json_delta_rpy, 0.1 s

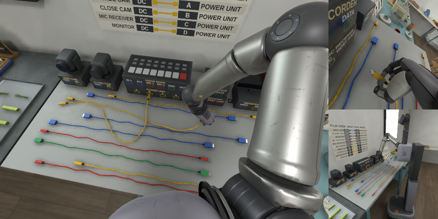R 386 -230 41, 26 4 -96, -62 -75 -20, 2, tips 15 28 90, 16 47 92, 6 38 53, -8 36 47. Base. Head -10 59. Camera 118 -13 622, 51 -9 -86, -17 -98 0

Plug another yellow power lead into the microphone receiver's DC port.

{"arm": {"position": {"x": 4.1, "y": 0.2, "z": -4.1}, "rotation": {"roll": -0.3, "pitch": 0.0, "yaw": 4.0}, "grip": 0.00}}
